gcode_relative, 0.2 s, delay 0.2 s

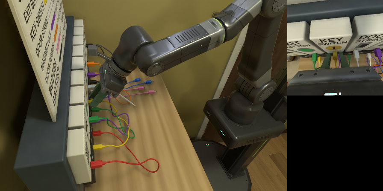R 734 19 198, 58 -4 -81, -7 -100 0, 28. Camera 746 486 643, -26 -69 -68, -96 29 7

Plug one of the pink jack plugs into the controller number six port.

G91 G1 X-0.3 Y0.4 Z2.3
